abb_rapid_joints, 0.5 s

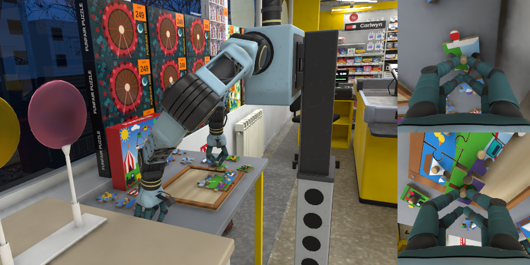R joints 79 32 -127 117 -125 66 -110, 315 -135 68, 7 -12 -99, 87 49 0, 7, tips 19 -12 130, 19 11 130, -19 5 129, -19 -7 130. L joints 13 75 -58 109 -129 48 119, 341 355 28, 14 -3 -99, 22 98 0, 6, tips 18 11 131, 19 -12 131, -19 -6 130, -19 5 130. Torso joints 793. Base. Camera -156 1012 518, 42 -87 -25, -90 -42 -5
T_ROB_R: MoveAbsJ [79.1,31.8,-127.1,117.2,-125.3,65.8,-110.2], vmax, fine, tool0;
T_ROB_R: g_MoveTo 6.9;
T_ROB_R: Set_thumb [18.6,-12.4,130.4];
T_ROB_R: Set_index [18.6,10.7,130.3];
T_ROB_R: Set_middle [-18.6,4.7,129.5];
T_ROB_R: Set_ring [-18.6,-6.9,129.8];
T_ROB_L: MoveAbsJ [12.7,75.0,-58.2,108.5,-128.6,48.0,119.4], vmax, fine, tool0;
T_ROB_L: g_MoveTo 6.2;
T_ROB_L: Set_thumb [18.5,10.7,130.8];
T_ROB_L: Set_index [18.6,-11.7,131.0];
T_ROB_L: Set_middle [-18.6,-6.0,129.8];
T_ROB_L: Set_ring [-18.6,5.4,129.9];
Set_torso [793.3];
Set_base [0.0,0.0,0.0];

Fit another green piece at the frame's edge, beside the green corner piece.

T_ROB_R: MoveAbsJ [76.6,30.2,-127.4,113.9,-126.6,64.5,-109.5], vmax, fine, tool0;
T_ROB_R: g_MoveTo 0.0;
T_ROB_R: Set_thumb [18.6,-5.2,127.9];
T_ROB_R: Set_index [18.6,-0.8,125.6];
T_ROB_R: Set_middle [-18.6,-4.4,124.8];
T_ROB_R: Set_ring [-18.6,3.7,124.8];
T_ROB_L: g_MoveTo 0.0;
T_ROB_L: Set_thumb [18.5,2.3,127.4];
T_ROB_L: Set_index [18.6,1.6,125.4];
T_ROB_L: Set_middle [-18.6,3.8,125.1];
T_ROB_L: Set_ring [-18.6,-4.6,125.1];
Set_base [-0.1,-0.1,0.0];
